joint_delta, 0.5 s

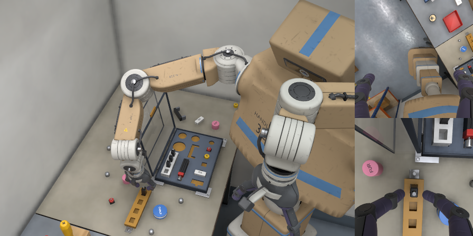R joints 78 41 -115 83 -69 -3 13, 321 -389 64, -21 -12 -97, -51 86 0, 28, tips 0 -23 146, 0 22 146. L joints 160 -8 -146 70 -63 84 -118, 377 143 582, 2 0 -100, 0 -100 0, 126, tips 0 75 146, 0 -74 147. Torso joints 626. Base. Camera 766 337 1275, -46 -53 -71, -75 66 -1

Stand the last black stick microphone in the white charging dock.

R474486495469523492488501t500500500i500500500 B500500500
